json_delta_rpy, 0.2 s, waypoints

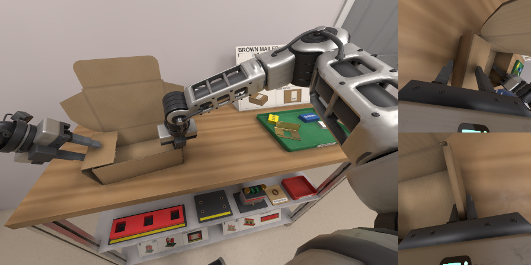R 483 -99 870, 37 -2 -93, -6 -100 0, 9. L 502 160 927, 25 -56 -79, -5 -82 57, 53. Base. Head -22 40. Camera 116 -32 1234, 71 -29 -64, -38 -93 0

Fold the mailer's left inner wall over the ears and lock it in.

{"right": {"position": {"x": 4.3, "y": -1.1, "z": -9.5}, "rotation": {"roll": 0.0, "pitch": -2.2, "yaw": -0.2}, "grip": 0.07}, "left": {"position": {"x": -1.1, "y": -30.7, "z": 1.8}, "rotation": {"roll": 12.9, "pitch": -6.7, "yaw": 2.3}}, "base": {"forward": 0.0, "left": 0.1, "turn_left": 0.0}, "head": {"pan": 0.1, "tilt": 0.0}}
